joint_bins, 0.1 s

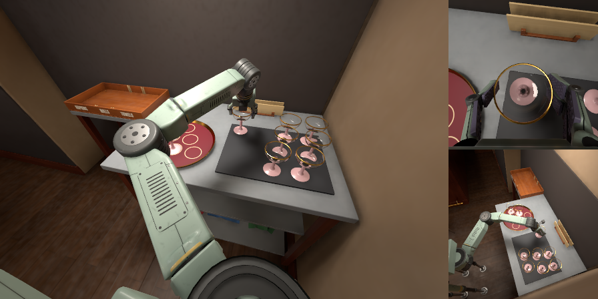R joints -60 99 80 89 103 78 -45, 876 168 115, 50 12 -86, 24 -97 0, 89. Torso joints 575. Camera 234 27 508, 68 24 -69, 33 -94 0

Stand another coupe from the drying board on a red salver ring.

121 129 122 128 121 128 145 182 128
